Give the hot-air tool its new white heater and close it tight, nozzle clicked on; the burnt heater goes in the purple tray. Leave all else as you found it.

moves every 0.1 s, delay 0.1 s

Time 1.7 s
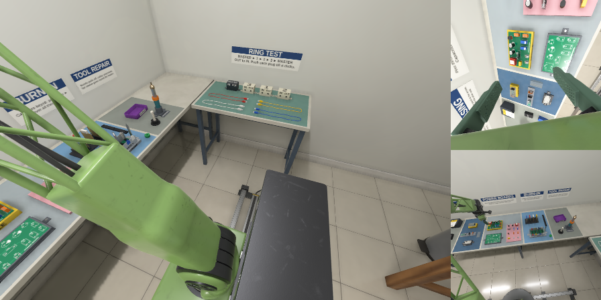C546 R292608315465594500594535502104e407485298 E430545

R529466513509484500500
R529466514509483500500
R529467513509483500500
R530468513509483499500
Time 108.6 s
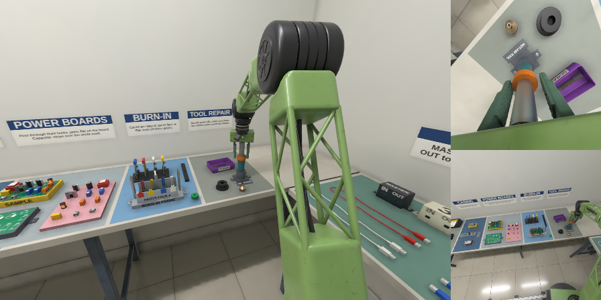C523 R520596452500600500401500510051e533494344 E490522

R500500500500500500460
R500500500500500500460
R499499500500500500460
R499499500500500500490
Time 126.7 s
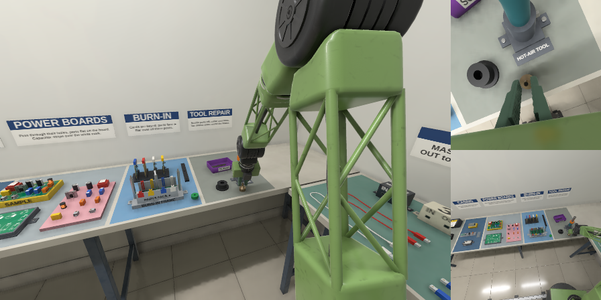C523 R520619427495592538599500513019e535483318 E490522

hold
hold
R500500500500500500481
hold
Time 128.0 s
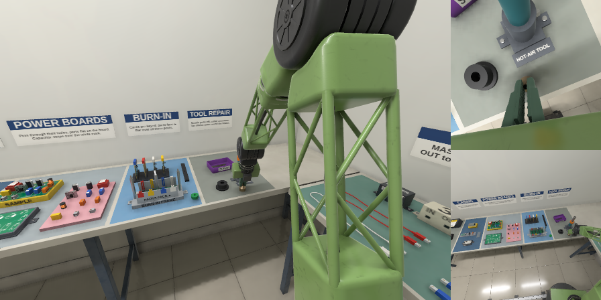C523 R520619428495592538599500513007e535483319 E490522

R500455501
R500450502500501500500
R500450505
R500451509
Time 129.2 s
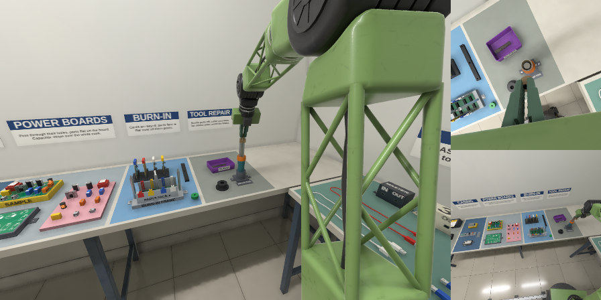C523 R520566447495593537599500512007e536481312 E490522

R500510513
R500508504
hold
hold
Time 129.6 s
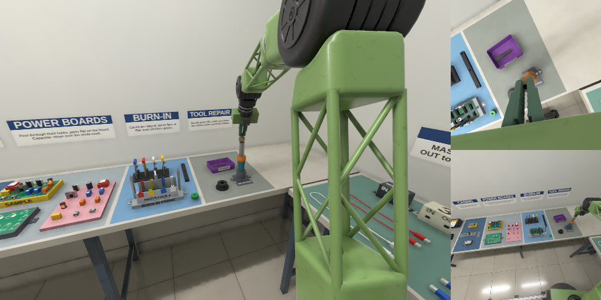C523 R520568454495592538599500512007e536483319 E490522

hold
R501501500
R502502500
R501503500
R500503500
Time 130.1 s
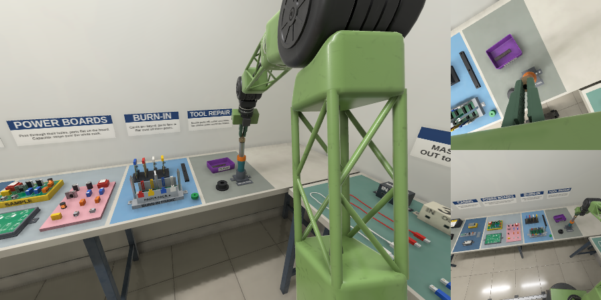C523 R520569454495592538599500512007e536483319 E490522

R500504500
R500504500
R500504500
R500504500
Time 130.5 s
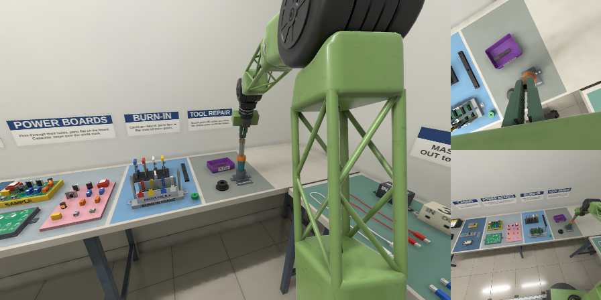C523 R520571454495592538599500512007e536483319 E490522

R500503500
R500503500
hold
hold
R500507500
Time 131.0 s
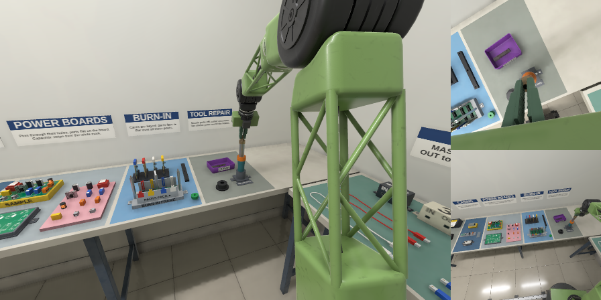C523 R520571454495592538599500512007e536483319 E490522

R500511500
R500514501
R500514501
R500514501
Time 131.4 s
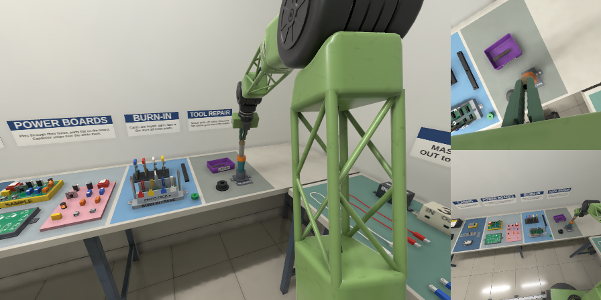C522 R520573454495592539599500512007e536483319 E490522

hold
hold
R500504500499500499500
R500499499
R500498499
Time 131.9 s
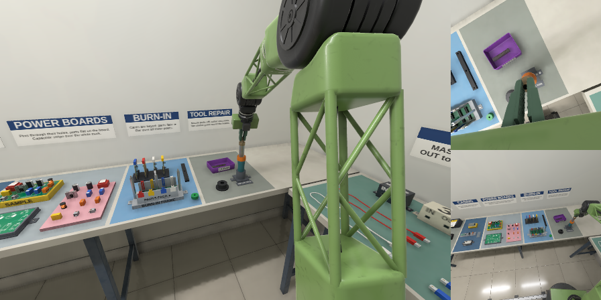C523 R520574454496592539599500512007e536483320 E490522

hold
hold
R500498500500500500515
hold
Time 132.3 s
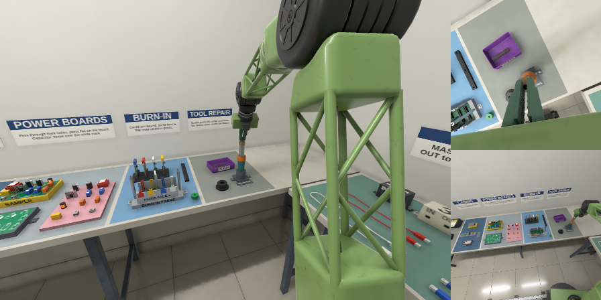C523 R520574454496592538599499512007e536483320 E490522

hold
hold
hold
hold
R501491494500500500512
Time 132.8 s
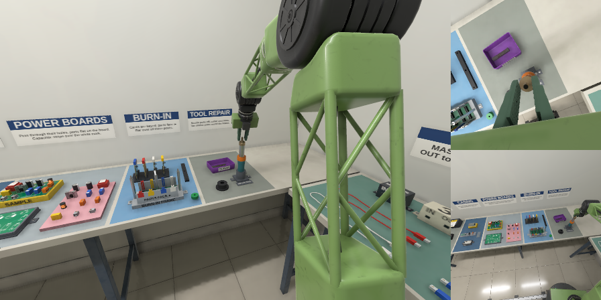C523 R520573454496592538599500512022e536483320 E490522

R502482486500500500532
R503476474
R504477466500500500537
R505479461
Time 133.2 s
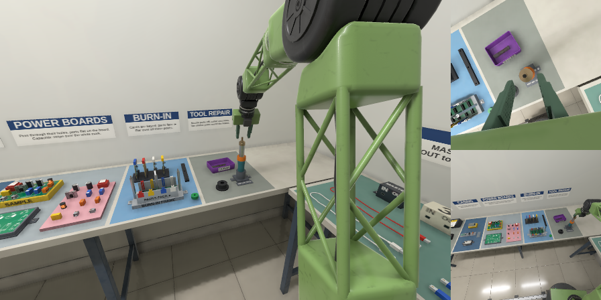C523 R521567448496592538599499512049e536481313 E490522

R505485461500500500516
R503490470
R502494479
R501499490
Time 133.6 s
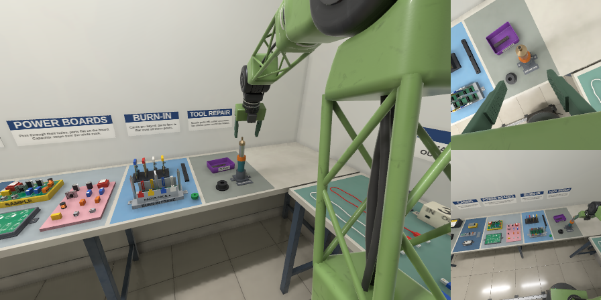C522 R523560433496592539599499512080e538477297 E490522

hold
hold
hold
hold
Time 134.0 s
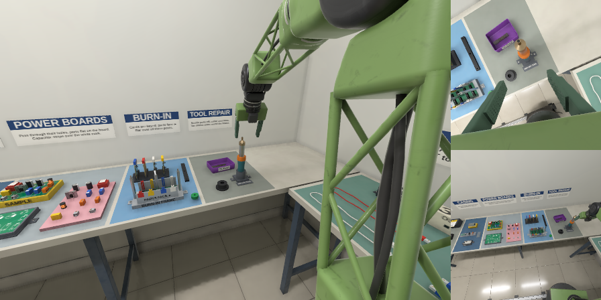C523 R523560430496592538599499512080e539476294 E490522

hold
hold
hold
hold
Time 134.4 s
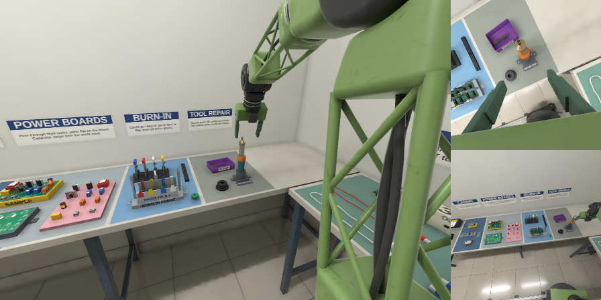C523 R523560430496592538599499512080e539476294 E490522

hold
hold
hold
hold
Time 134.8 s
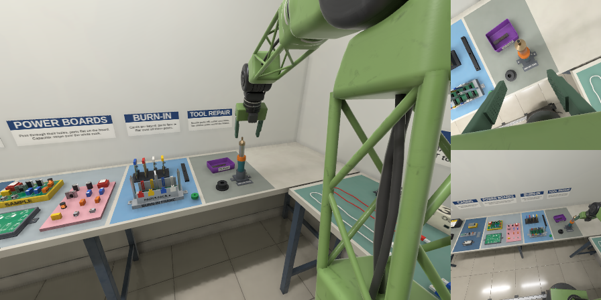C523 R523560430496592538599499512080e539476294 E490522

done
